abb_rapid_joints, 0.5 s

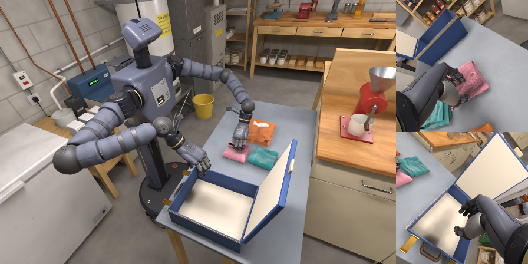R joints 97 79 -90 128 70 -67 46, 469 -294 233, 0 0 -100, 99 13 0, 36, tips 15 21 124, 21 72 125, 4 72 125, -13 72 122, -28 75 109. L joints 67 35 -82 87 98 -58 -49, 517 70 46, 0 2 -100, 3 100 2, 30, tips 15 -24 124, 21 -70 125, 4 -70 125, -13 -71 122, -28 -72 109. Torso joints 691. Base. Camera 754 -740 854, -39 66 -64, 89 45 -9
T_ROB_R: MoveAbsJ [96.9,79.0,-89.9,128.4,69.6,-67.5,46.3], vmax, fine, tool0;
T_ROB_R: g_MoveTo 35.9;
T_ROB_R: Set_thumb [14.7,21.2,124.1];
T_ROB_R: Set_index [20.9,72.2,125.2];
T_ROB_R: Set_middle [4.2,72.2,125.0];
T_ROB_R: Set_ring [-12.6,72.4,121.7];
T_ROB_R: Set_little [-27.9,75.0,108.9];
T_ROB_L: MoveAbsJ [66.7,35.3,-81.7,87.1,98.1,-57.8,-49.3], vmax, fine, tool0;
T_ROB_L: g_MoveTo 30.4;
T_ROB_L: Set_thumb [14.8,-24.4,124.3];
T_ROB_L: Set_index [21.1,-69.6,125.4];
T_ROB_L: Set_middle [4.2,-70.0,125.1];
T_ROB_L: Set_ring [-13.0,-70.5,121.9];
T_ROB_L: Set_little [-27.9,-71.9,109.1];
Set_torso [691.2];
Set_base [0.0,0.0,0.0];

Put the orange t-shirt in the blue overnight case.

T_ROB_R: MoveAbsJ [96.9,79.0,-89.8,128.4,69.6,-67.5,46.4], vmax, fine, tool0;
T_ROB_R: Set_thumb [14.8,21.1,124.1];
T_ROB_R: Set_index [20.8,72.3,125.2];
T_ROB_R: Set_middle [4.2,71.7,125.0];
T_ROB_R: Set_ring [-12.6,72.1,121.6];
T_ROB_R: Set_little [-27.9,75.1,108.9];
T_ROB_L: MoveAbsJ [69.2,35.1,-83.8,87.9,94.2,-60.9,-45.3], vmax, fine, tool0;
T_ROB_L: g_MoveTo 34.1;
T_ROB_L: Set_thumb [14.8,-23.1,124.4];
T_ROB_L: Set_index [21.1,-70.5,125.5];
T_ROB_L: Set_middle [4.2,-71.6,125.1];
T_ROB_L: Set_ring [-12.0,-72.1,121.9];
T_ROB_L: Set_little [-27.8,-73.0,109.1];
